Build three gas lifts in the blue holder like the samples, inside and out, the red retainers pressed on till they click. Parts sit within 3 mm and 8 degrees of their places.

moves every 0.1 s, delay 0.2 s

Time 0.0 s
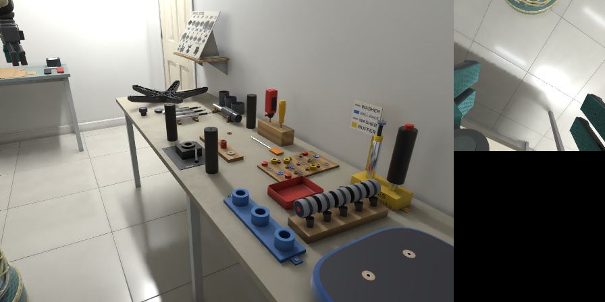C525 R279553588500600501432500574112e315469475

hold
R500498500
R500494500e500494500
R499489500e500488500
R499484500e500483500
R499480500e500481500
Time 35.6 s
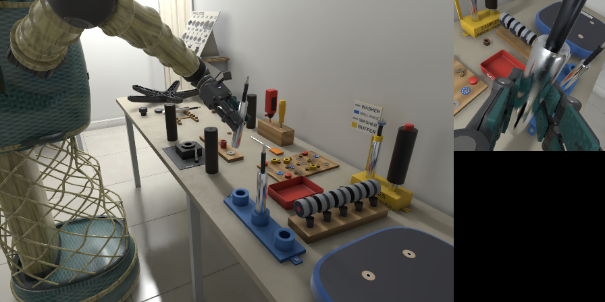C525 R510582476565557450439501421027e434498403

R500528458496504496500
R499526468498503498500
R499521479
R500511490
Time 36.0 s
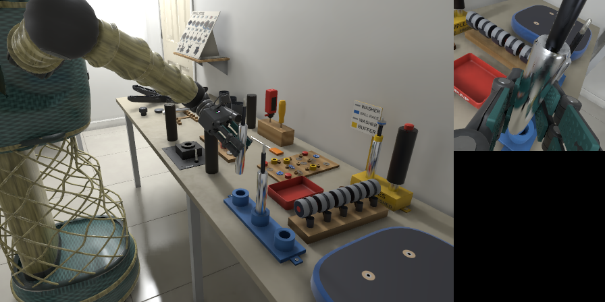C525 R510595459565551444434501425027e427510395

hold
hold
R498498502499500500500
R499501501
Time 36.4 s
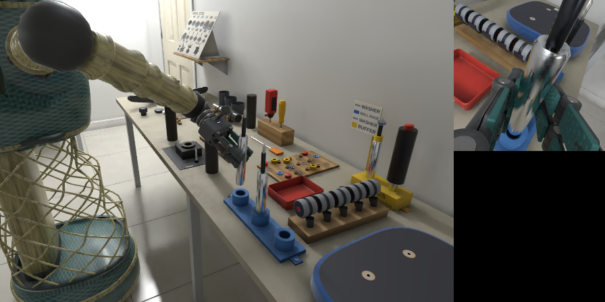C525 R511598456565550443434501425027e426512394

R500511499497500498500
R500521497496500496500
R500520499497500497500
R499513500
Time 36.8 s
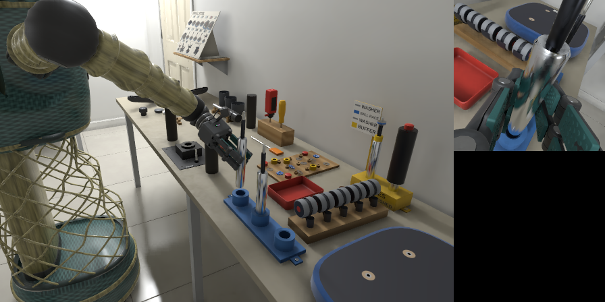C525 R510603455567546441434500425027e431510398

R499511501
R499513500
R500514501
R499514500
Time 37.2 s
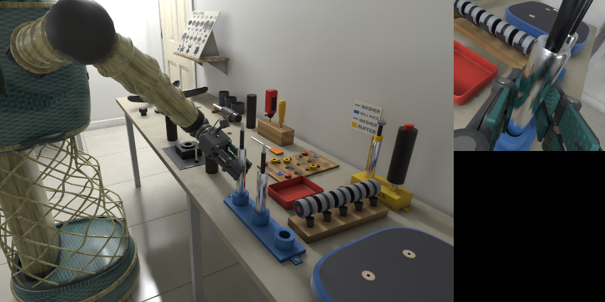C525 R511610455567545441434500425027e435511401

R499511500
R499510500
R500509499
R500506499
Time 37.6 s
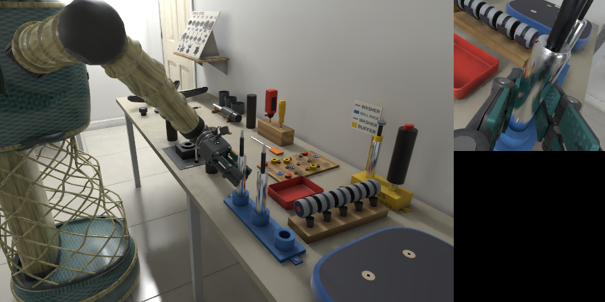C525 R510614456567544441434500425027e439511404

hold
R500506500
hold
R500503500
R499500501
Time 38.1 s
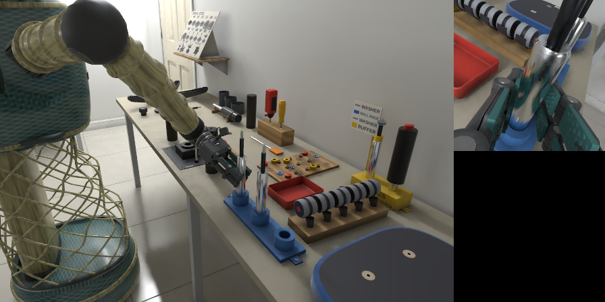C525 R510614456567544440434500425027e440511404

R499499501
hold
R499499501
hold
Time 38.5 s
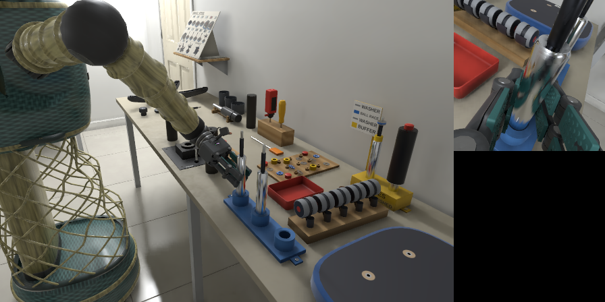C525 R510614456567545441434500425027e439511404

R499500501501500500523
hold
hold
hold
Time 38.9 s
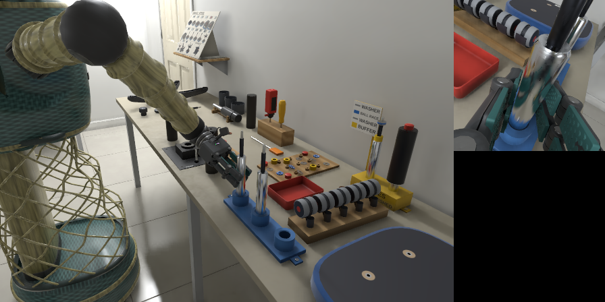C525 R510615456567545441434500425048e439511404

hold
hold
R491493508
R483485515
R486476512
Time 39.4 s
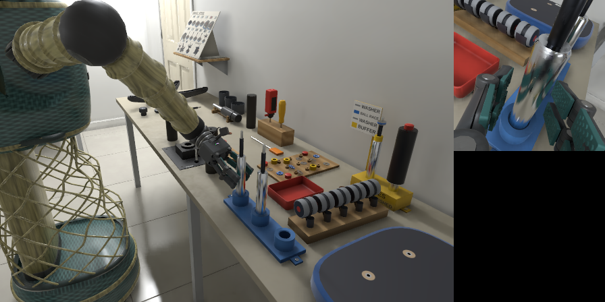C525 R510614456567545441434500425050e439511404

R494468506500500500496
R499459502e473511477
R500452501e467518471
R499448505500499501500e472514478
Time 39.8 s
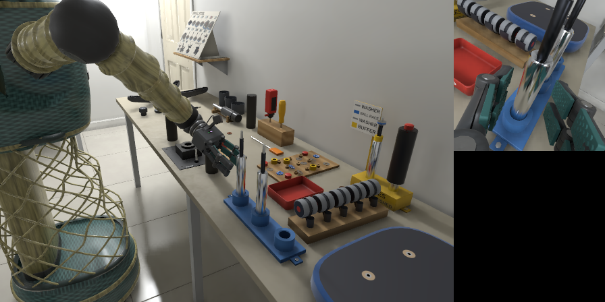C525 R505602461567545441434500425046e431512397

R498447512501498501500
R496451521501497502500
R492455528502495503500
R489465537503494505500
